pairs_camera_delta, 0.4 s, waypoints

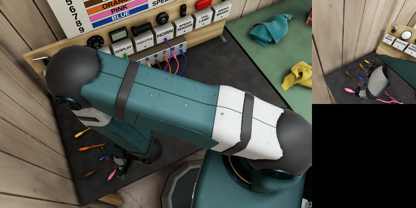R -159 209 835, -24 68 69, -72 -60 35, 13, tips 17 27 106, 17 67 108, 7 43 74. Base. Camera 990, -4 -44 -90

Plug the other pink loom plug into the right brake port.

position x=-2 y=+65 z=+114 rotation rx=+0.5 ry=-1.2 rz=-1.5 grip=-1 thumb thumb_x=+0 thumb_y=+0 thumb_z=+0 index index_x=+0 index_y=+0 index_z=+0 middle middle_x=+0 middle_y=+0 middle_z=-1 | base forward=+0 left=+0 turn_left=+0.0
